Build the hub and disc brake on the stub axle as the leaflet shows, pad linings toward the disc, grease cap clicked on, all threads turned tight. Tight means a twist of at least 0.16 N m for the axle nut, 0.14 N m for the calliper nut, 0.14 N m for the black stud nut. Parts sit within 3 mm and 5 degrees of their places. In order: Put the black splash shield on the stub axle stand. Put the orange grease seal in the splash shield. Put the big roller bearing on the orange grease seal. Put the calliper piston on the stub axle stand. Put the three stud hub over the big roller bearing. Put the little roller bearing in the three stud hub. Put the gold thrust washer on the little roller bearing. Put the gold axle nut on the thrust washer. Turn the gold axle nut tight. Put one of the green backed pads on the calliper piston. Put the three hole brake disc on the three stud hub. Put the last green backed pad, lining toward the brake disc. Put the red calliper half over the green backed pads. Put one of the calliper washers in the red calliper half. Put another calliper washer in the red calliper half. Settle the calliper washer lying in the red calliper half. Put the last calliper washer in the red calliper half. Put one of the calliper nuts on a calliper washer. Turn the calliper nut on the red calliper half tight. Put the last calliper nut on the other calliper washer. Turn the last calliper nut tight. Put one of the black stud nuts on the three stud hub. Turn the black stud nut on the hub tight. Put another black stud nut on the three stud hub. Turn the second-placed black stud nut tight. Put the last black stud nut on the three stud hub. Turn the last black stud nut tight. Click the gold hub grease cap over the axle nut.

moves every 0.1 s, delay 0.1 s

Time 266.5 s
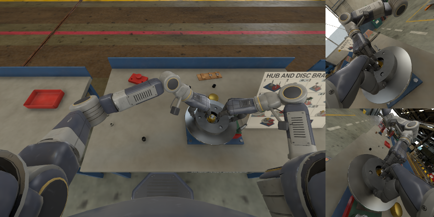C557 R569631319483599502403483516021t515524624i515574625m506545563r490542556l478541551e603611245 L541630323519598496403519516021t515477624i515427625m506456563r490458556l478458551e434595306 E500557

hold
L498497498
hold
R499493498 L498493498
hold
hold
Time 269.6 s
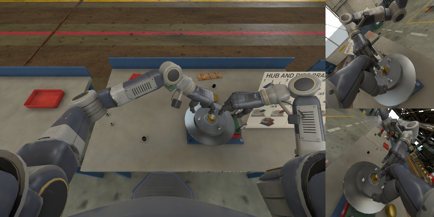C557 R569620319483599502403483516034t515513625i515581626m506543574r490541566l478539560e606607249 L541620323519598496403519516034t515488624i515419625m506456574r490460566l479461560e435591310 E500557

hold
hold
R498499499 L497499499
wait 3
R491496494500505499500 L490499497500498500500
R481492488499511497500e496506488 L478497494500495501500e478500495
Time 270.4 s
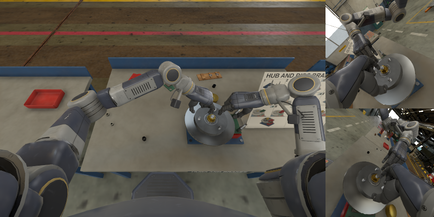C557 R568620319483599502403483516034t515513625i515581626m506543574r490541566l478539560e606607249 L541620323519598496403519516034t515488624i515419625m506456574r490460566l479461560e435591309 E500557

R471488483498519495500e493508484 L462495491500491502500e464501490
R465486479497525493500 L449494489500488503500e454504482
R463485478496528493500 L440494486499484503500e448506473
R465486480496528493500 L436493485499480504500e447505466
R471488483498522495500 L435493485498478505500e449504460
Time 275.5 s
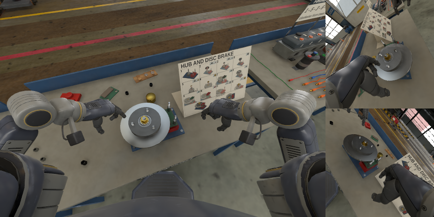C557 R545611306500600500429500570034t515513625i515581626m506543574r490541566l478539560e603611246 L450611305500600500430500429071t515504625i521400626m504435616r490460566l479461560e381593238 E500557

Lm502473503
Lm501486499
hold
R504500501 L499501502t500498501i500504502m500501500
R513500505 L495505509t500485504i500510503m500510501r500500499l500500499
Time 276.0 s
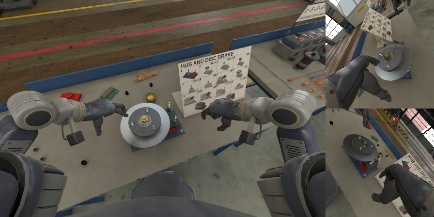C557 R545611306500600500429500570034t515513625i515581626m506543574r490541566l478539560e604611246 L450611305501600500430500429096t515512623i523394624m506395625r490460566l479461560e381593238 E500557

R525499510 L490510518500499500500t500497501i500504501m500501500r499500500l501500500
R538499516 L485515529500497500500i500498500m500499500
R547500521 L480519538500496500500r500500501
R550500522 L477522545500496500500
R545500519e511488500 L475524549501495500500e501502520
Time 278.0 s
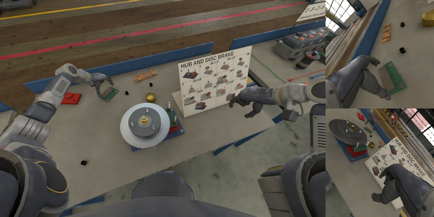C557 R576611319500600500429500571034t515513625i515581626m506543574r490541566l478539560e609604242 L409652383500600500450500413096t515509624i523398625m506398626r490460566l479461560e395592285 E500557

hold
L500507500
L500513501
L500515500
L500514499
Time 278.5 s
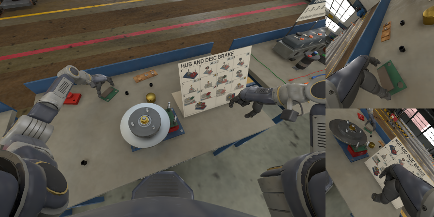C557 R576611320500600500429500571034t515513625i515581626m506543574r490541566l478539560e609604243 L409655384500600500450500413096t515509624i523398625m506398626r490460566l479461560e396593286 E500557

hold
L500502499
hold
hold
Lt500495500i500505500m500503499
Lm500504499
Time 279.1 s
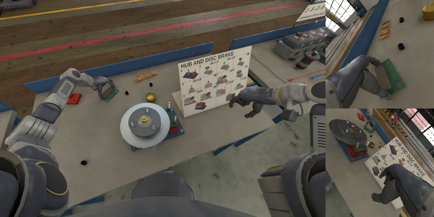C557 R576611320500600500429500571034t515513625i515581626m506543574r490541566l478539560e609604243 L409658384500600500450500413096t515509624i523398625m506398626r490460566l479461560e398595286 E500557

Lt500495500i500505500m500505500
Lt500495500i500505500m500506500
Lt500494500i500505500m500506500
Lt500499500i500505500m500501500
Li500505500
Lt500491501i500503500m500503500
Lt501476501i500509501m500510500r500500497l500500498
Lt502462498i499515501m500517499
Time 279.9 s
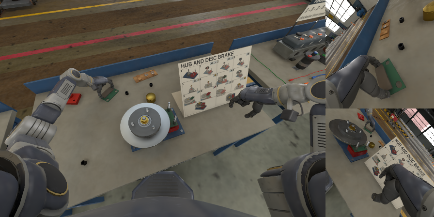C557 R576611319500600500429500571034t515513625i515581626m506543574r490541566l478539560e609604243 L409658384500600500450500413083t515504624i523408625m506403625r490460566l479461560e398595286 E500557

Lt502459496i499519500m500521498r500500497l500500497
Lr500500497
Lt502461496r500500497l501499498
Lm499522498r500500497l501499498
Lr500500497l500499498
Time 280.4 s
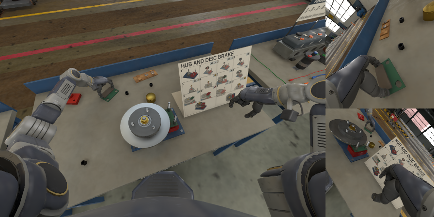C557 R576611320500600500429500571034t515513625i515581626m506543574r490541566l478539560e609604243 L409658384500600500450500413080t515500624i524408625m507402625r490460561l479460556e398595286 E500557

hold
Rt500497500i501504500m500500504 Lr500499497l500500498
Rt500490501i503512501m499504522
Rt500481500i505519500m499525542 Ll500499498
Rt500479498i506517499m500549543
Ri506513498m501549528 Lr499499499l500499499
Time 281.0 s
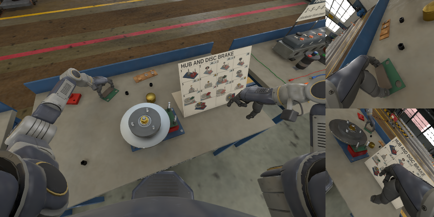C557 R576611320500600500429500571053t515502625i518593626m505548599r490541566l478539560e609604243 L409658384500600500450500413080t515500624i523408625m506402625r490459557l479459552e398595286 E500557

Rm501536507
Rm501520500
Rt500499500
hold
hold
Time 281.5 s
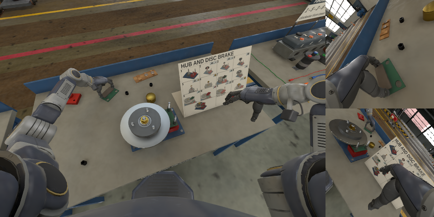C557 R576611320500600500429500571096t515488623i524606624m506605625r490541566l478539560e609604243 L409658384500600500450500413080t515500624i523408625m506402625r490458556l478458552e398595286 E500557

R491496501502499504500t500510501i500495501m500494500 L507493496
R481493504505498508500t500512501i500488501m500488500 L515486492500499500500
R470489506510496515500t500512501i500487501m500488500 L525476487
R462486508514494521500t500512500i500489500m500488500 L533466483500498500500e486494486
R460485509516493525500t500513500i500489500m500488500 L540460480500498500500e486491489
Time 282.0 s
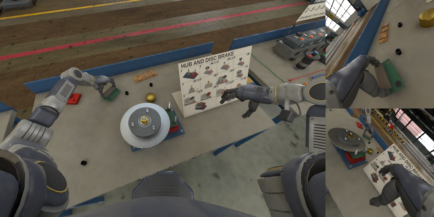C557 R568608321488599507428486568080t515499624i524594626m506596625r490541566l478539560e606609243 L415653381500600500451500413080t515500624i523408625m506402625r490458556l478458552e395595282 E500557

R460486509518493528500t500512500i500489500m500488500 L544457478500497500500e489490493
R461487509518493529500t500512500i500489500m500488500 L546457477e492490498
R463488510518493528500t500510500i500489500m500488500 L546457477499497499500e495488504
R463489510518493528500t500509500i500488500m500488500 L546457478499496499500e498487509
R462489510518493528500t500508500i500494500m500495500 L546457478500497500500e501484515
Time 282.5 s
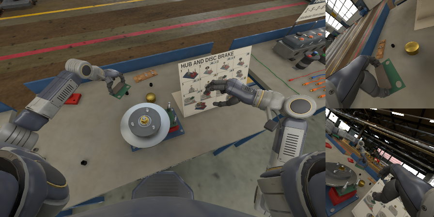C557 R545600328440574531441433545044t515518624i524577626m506577625r490541566l478539560e582625242 L438632370500600500456500410080t515500624i523408625m506402625r490458556l478458552e389590279 E500557

R461489510518493528500t500503500i500494500m500495500 L546457478500497500500e504483519
R459489510518493527500t500503500m500497500 L546457477500497499500e508481524
R457489511517493526500t501505499i499496499m500497499l501500499 L546457477499497499500e512479528
R458489512515494524500t502519495i499490497m500491497r500500498l501501498 L545457477499497500500e517476532
R466490510511496518500t500505499i500497499m500498499r500499500l501500500 L546457478500497500500e520473533
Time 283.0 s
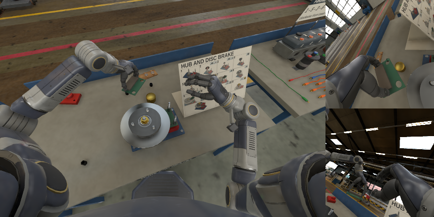C557 R521592335409522536481403512027t515526624i524567625m506568625r490541566l479539560e565630244 L462609358500600500461500408080t515500624i523408625m506402625r490458556l478458552e392581289 E500557

R477493506507498511500t499495501i500503501m500502501r500500501l500500501 L545458478500497500500e524471533
R488495502504499505500 L542460479500497500500e527470531
Ri500503501 L537465481
L528473485499499499500
L518482490
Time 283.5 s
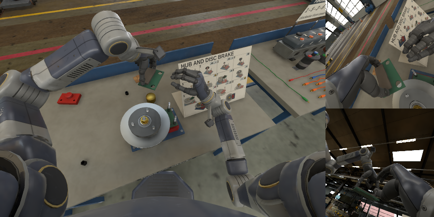C557 R509588338406501533500400500025t515527624i523567625m506567625r490540566l479539560e568630250 L485588347499600501466500406080t515500624i523408625m506402625r490458556l478458552e405566306 E500557

L508491495
L502496498
hold
hold
R495500500500500501500
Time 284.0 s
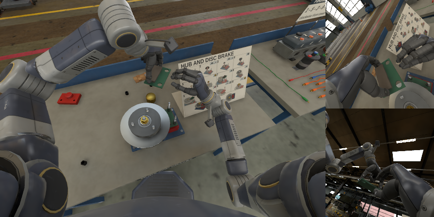C557 R510588338406501533499400500026t515526624i523567625m506568625r490540566l479539560e568630250 L490583345500600500467500406080t515500624i523408625m506402625r490458556l478458552e409562309 E500557

R489500502
R485500504501500501500 L500499499
R483500505501500502500
R484500505
R487500504500501501500
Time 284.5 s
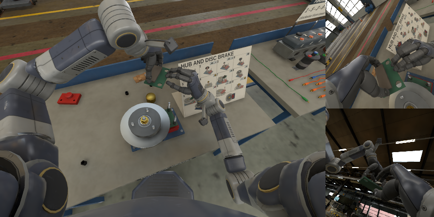C557 R504588340406498533502400500026t515526624i523567625m506568625r490540566l479539560e568629253 L490583345500600500467500406080t515500624i523408625m506402625r490458556l478458552e409562309 E500557

R492499501
hold
hold
R501500498
Rt500504500i500496500m500496500
Rt500505500i500495500
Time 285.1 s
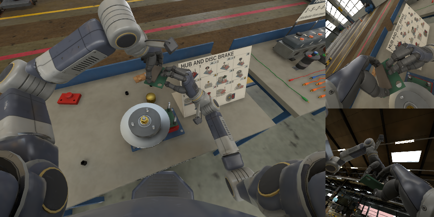C557 R500588341406497534503400500026t515526624i523567625m506568625r490540566l479539560e568629255 L490583345500600500466500406080t515500624i523408625m506402625r490458556l478458552e409562309 E500557

Ri500494500m500496500
Rt500504500i500494500m500496500
Rt500504500i500494500m500496500
Rt500504500i500494500m500495500
Rt500504500i500494500m500495500
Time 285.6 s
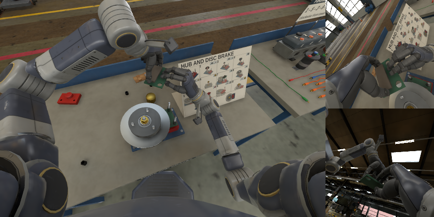C557 R500588341406497534503400500012t515533624i524559626m506561625r490540566l479539560e568629255 L490583345500600500466500406080t515500624i523408625m506402625r490458556l478458552e409562309 E500557

Rt500504500i500494499m500495500
Rt500504500i500499499m500495500
Rt500504500m500495500
Rt500501500i499499500m500497500
Rt502518493i497489496m499492495r500500498l500500499 Li498520500m501522498r500499499l500500499
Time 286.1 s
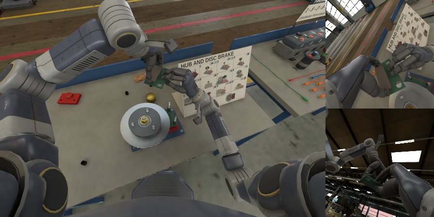C557 R500588341406497534503400500003t515537625i524555626m506555625r490540566l479539560e568629255 L490584345500600500467500406080t515500624i524408625m506402625r490458556l478458552e409562309 E500557

Rt505535481i495480491m498484489r500500497l500500497
Rt507545470i494475486m498478485r500500497l501500497
Rr500500497
Ri492475487m497478486r500500497l501501497
Rr500500497
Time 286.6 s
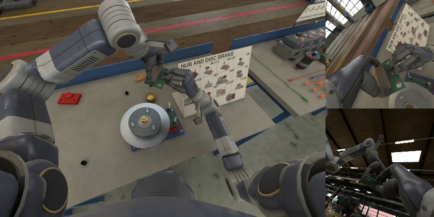C557 R500588341406497534503400500000t515540624i525553625m506553625r490540563l479539557e568629255 L490584345500600500466500406080t515500624i523408625m507402625r490457555l478458551e409562309 E500557

Ri493474486r500500497l500500498
Rm498477485r500500497l500500498
L500499499t502471499i499515500m500517499
Rr500501498l500501498 Lt501490501i499505500m500506500
L500497498t500501500i500499500m500499500
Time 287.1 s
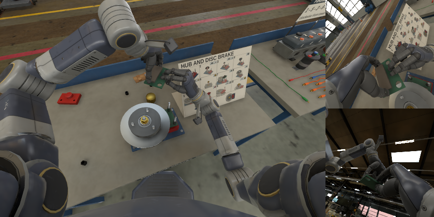C557 R500588341406497534503400500000t515540623i524553626m506554625r490540559l479540553e568629255 L490584345500600500466500406080t514500624i523408625m507402625r490457555l478458551e409563309 E500557

Lt500502500i500498500m500497500
Rt507543472r499501499l500501499 L500496499t500503500i500497500m500495500
L500495499t500508500i500492500m500493500r500501502l500501501
Rt507541473m498475483 L500493498m500497500r500502506l501502505
Rr500501499 L500490498i500496500m500501500r500501504l501501504
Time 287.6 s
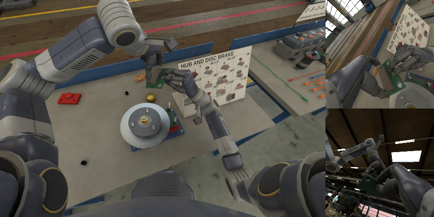C557 R500589341406498534502400500000t515541623i524554626m506555626r490542557l478541551e568629255 L490582345500600500467500406091t514505624i523402625m507397625r490458556l478458551e410562309 E500557

L500486498r500502504l501502504
L500482498r500501505l501502503
L499482498e502486502
R501500498496499501500 L493491496r500499503l500500502
R502503497490498502500 L485503494501502500500r500500502
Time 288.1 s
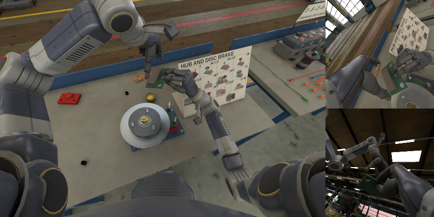C557 R500588341406498534502400500000t514541623i524554626m506555626r490542556l478542551e568629255 L490575345500600500466500406096t514509624i523398625m507398625r490460564l479462557e411557310 E500557

R503506496482496504500e493503484 L474514489500504500500l500499501
R503508495475495505500e488504479 L463519485500506500500r500500501l501499501
R504509494471494505500 L455523482500508500500
R504509494469494505500 L451526480500509500500l500500501
R504509495468494506500t508540474i493473485m498474482 L449527480500510500500e464538445
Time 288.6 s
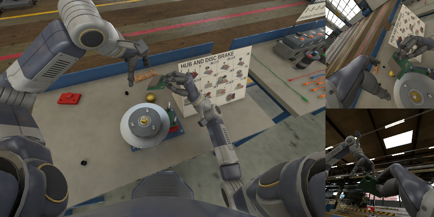C557 R502593340404503526507407536000t514541623i524553626m506555626r490542556l478542551e561631245 L474582339500600500458500409096t514509624i523398625m507398625r490460566l479461559e396567298 E500557

R505508496468494506500 L449527480500511500500e470537439
R505508496468493506500 L449527480500511500500e480536437
R505509497467493506500 L450527480500511501500e488535437
R505509497467493506500 L450527480500511501500e496531439
R505509496468494507500 L451526480500510501500
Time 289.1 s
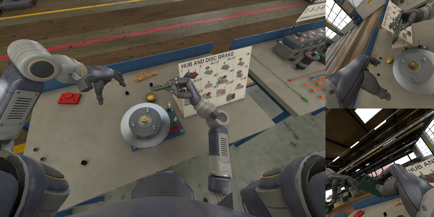C557 R504598338401505512508445583000t514541623i524554626m506555626r490542556l478542551e544631237 L447597329500600500441501419096t514509624i523398625m507398625r490460566l478461560e382588265 E500557

R505509496468494507500 L455524482500509501500
R505510495467493506500 L460521484499507501500
R506510495467494502500 L471516488499505501500
R506510496468494498500 L481510492500503501500
R506508497468494496500 L491504495
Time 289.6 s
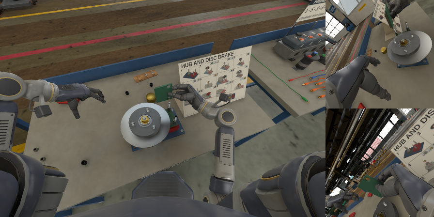C557 R506604336400500499499503600000t514541623i524554626m506555626r490542556l478542551e546631237 L424610320500600500430500428096t514509624i523398625m507398625r490460566l478461560e386600242 E500557

R505507497467494495500
R504506497467495495500e557492530
R503505497467495495500e555486535
R503506497467494495500e547482538
R503506497467494496500e538480540
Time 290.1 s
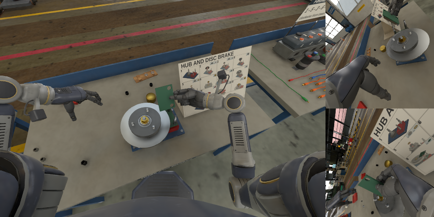C557 R508609334401506487493560580000t515541623i524554626m506554625r490542556l478542551e572629251 L421611319500600500430500429096t514509624i523398625m507398625r490460566l478461560e386601240 E500557

R504507498468494495500
R504507498468494495500
R503508497468495495500
R503510497469495495500
R503513497474495496500
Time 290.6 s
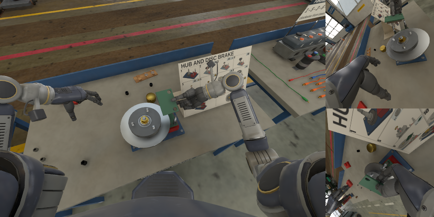C557 R510613332404504472495595530000t515541623i524554626m506554625r490542556l478542551e586618271 L421611319500600500430500429096t514509624i523398625m507398625r490460566l478461560e386601240 E500557

R503516497480496497500
R503519496489498499500e500497504
R502519497
R501512497t507540475i493472484m498475482
R501504498
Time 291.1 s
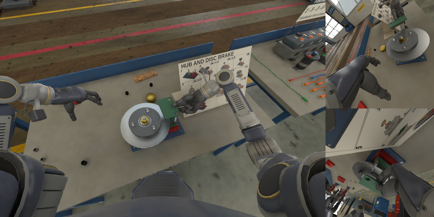C557 R511622331406499467499600499000t515541623i524554626m506554625r490542556l478542551e587615277 L421611319500600500430500429096t514509624i523398625m507398625r490460566l478461560e386601239 E500557

hold
hold
hold
hold
hold
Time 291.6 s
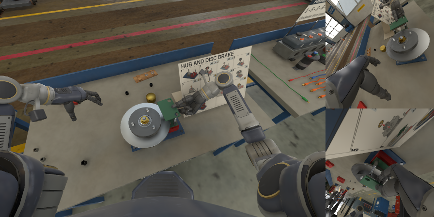C557 R511624331406499467499600499000t515540623i524553626m506553624r490542556l478542551e587615276 L421611319500600500430500429096t514509624i523398625m507398625r490460566l478461560e386601239 E500557

R501498499500500500500
hold
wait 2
R500500499500501500500
R500501498499502500500
R500502498499503501500
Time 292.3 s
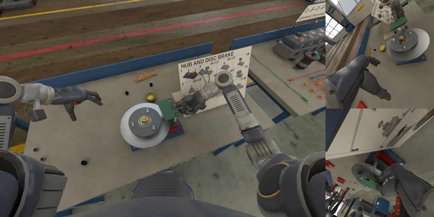C557 R511624331405500468500600499000t515540624i524553626m506553624r490542556l478542551e587615276 L421611319500600500430500429096t514509624i523398625m507398625r490460566l478461560e386601239 E500557

R501503498499503501500
R501505498
R500508499
R500511499
R500513499
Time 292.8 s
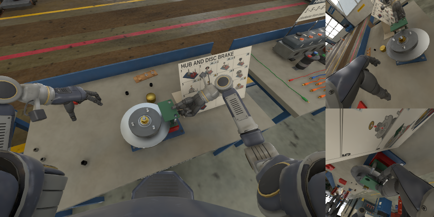C557 R511627331404499471499600498000t515540624i524553626m506553624r490542556l478542551e586617274 L421611319500600500430500429096t514509624i523398625m507398625r490460566l478461560e386601240 E500557

R501516499
R501518499
R501517499
R500514499
R500507498
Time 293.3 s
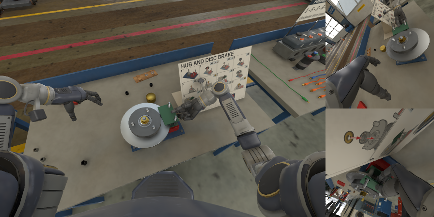C557 R511636331404499470499600498000t515540624i524553626m506553624r490542556l478542551e584619272 L421611319500600500430500429096t514509624i523398625m507398625r490460566l478461560e386601240 E500557

Rm498477484
hold
R500500499
Rt505533483i495480490m498482489
R501500499t501512496i498493497m499494497
Rt500499500i500501500m500501500
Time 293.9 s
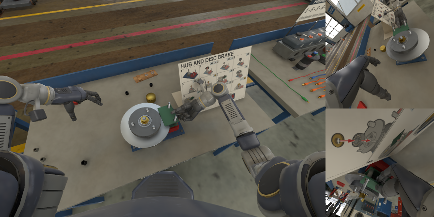C557 R511637331404499471499600498000t515539624i524552626m507553624r490542556l478542551e583619271 L421611319500600500430500429096t514509624i523398625m507398625r490460566l478461560e386601240 E500557

R501499500t500498500i500502500m500502500
R502499500t500498500i500503500m500504500
R507500501t500497500i500504500m500505500
R513499503t500494500i500509500m500509501r500500503l501498502
R515496503t501495500i500507500m500510501r500499504l500498505
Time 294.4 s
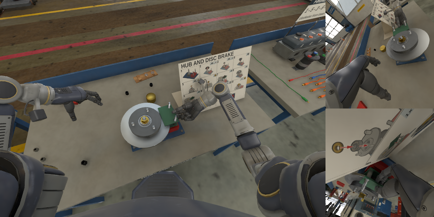C557 R513637332404499470499600498007t514535624i523557626m506557624r490542556l478542551e584619271 L421611319500600500430500429096t514509624i523398625m507398625r490460566l478461560e386601240 E500557

R514491503m500505501r500498507l501498505e509494503
R509481501i500501500m500501500r500500504l500499502
R504473500m500498500r500501503l500500502
R502474500r500500502l500500502
R501481499500500500500r500500502 L500500499
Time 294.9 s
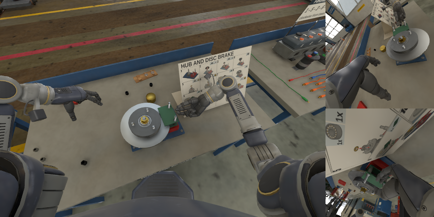C557 R518629333404499471499600498017t515530624i523563626m506563625r490542563l478539557e587616273 L421611319500600500430500429096t514509624i523398625m507398625r490460566l478461560e386601240 E500557

R501490499l501500502
R501496499r500499501
Rr500499501
Rl500500501
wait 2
R500501499
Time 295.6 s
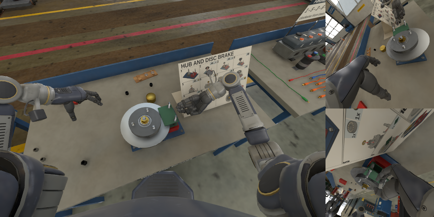C557 R518625333404499471499600498017t515530624i523563626m506563625r490541566l479539560e588615274 L421611319500600500430500429096t514509624i523398625m507398625r490460566l478461560e386601240 E500557

hold
hold
hold
R506496498503497499500 L501490499
R513492497507494498500 L501478499e489484508
R519487497513490497500 L501466499e484476512
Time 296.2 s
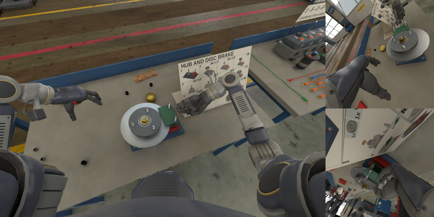C557 R519625333405500469500600499017t515530624i523563626m506563625r490541566l479539560e588615275 L421609319500600500430500429096t514509624i523398625m507398625r490460566l478461560e385600240 E500557

R523484496517485496500e520481507 L501459499e484472516
R525482495520482495500e527473508 L501464499e487476515
R526482495522481495500e530469506 L500474499e491482511
R524482494523480495500e529467504 L500486499
R522483494523479494500e525469502
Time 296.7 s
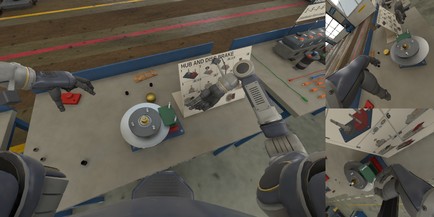C557 R531617330417520448503595532017t515530624i523563626m506563625r490541566l479539560e600604277 L421592319500600500430500429096t514509624i523398625m507398625r490460566l478461560e378588246 E500557

R521484494523479494500e517476501
R520484494523480495500e512484498
R520483494523480495500e515481495
R520484494523480494500e518477492
R520485493522480494500e515481490
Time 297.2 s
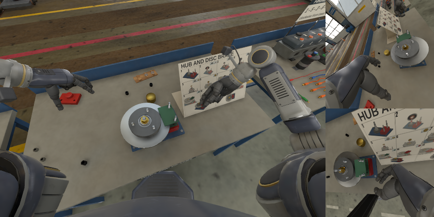C557 R544610327444554437492572569017t515530624i523563626m506563625r490541566l479539560e610591276 L421591319500600500430500429096t514509624i523398625m507398625r490460566l478461560e378587247 E500557

R520485492522480495500e511489487
R520484493523480495500
R520484492523480495500
R521485491523480494500
R522485491523480494500
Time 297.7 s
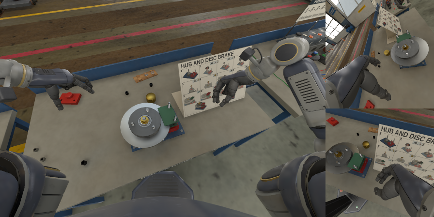C557 R556603325473583451468540586017t515530624i523563626m506563625r490541566l479539560e617585269 L421591319500600500430500429096t514509624i523398625m507398625r490460566l478461560e378587247 E500557

R523484490522479495500
R524484490522480495500e504504474
R525484490521481495500e503504473
R524485490518483495500
R520488492514487496500
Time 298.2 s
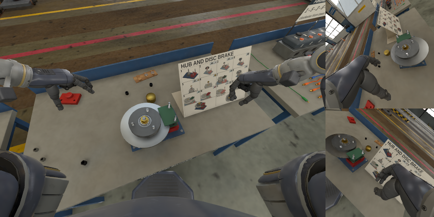C557 R569595321495599485439509579017t515530624i523563626m506563625r490541566l479539560e619587255 L421591319500600500430500429096t514509624i523398625m507398625r490460566l478461560e378587247 E500557

R515491494509492498500
R508495497504496499500
hold
hold
R500500499500500500500
